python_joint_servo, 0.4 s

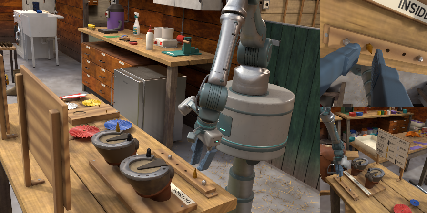R joints -39 46 107 -18 34 -135, 444 287 61, 3 -20 -98, 17 -97 20, 24. Torso joints 341. Base. Camera 1004 1180 622, -40 -85 -34, -91 40 5
arm.servo_j([-0.689, 0.798, 1.872, -0.308, 0.594, -2.357])
arm.gripper.move(0.024)
torso.move(0.341)
base.move(0.000, 0.000, 0.000)

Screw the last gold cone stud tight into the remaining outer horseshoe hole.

arm.servo_j([-0.688, 0.821, 1.868, -0.324, 0.578, -2.337])
